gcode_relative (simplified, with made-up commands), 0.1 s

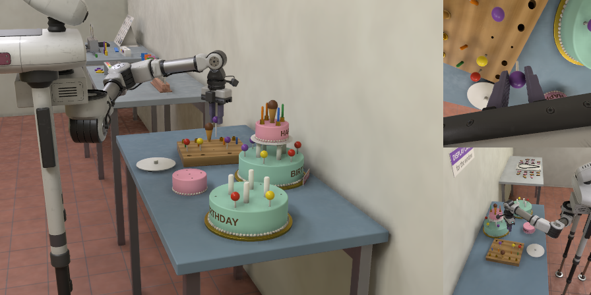R 713 164 176, 0 0 -100, 55 -83 -1, 24. Base. Camera 148 -1759 709, 28 91 -30, 96 -29 0

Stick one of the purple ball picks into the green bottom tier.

G91 G1 X-3.5 Y-23.6 Z0.3 A0.0 B0.0 C0.0 S14.6
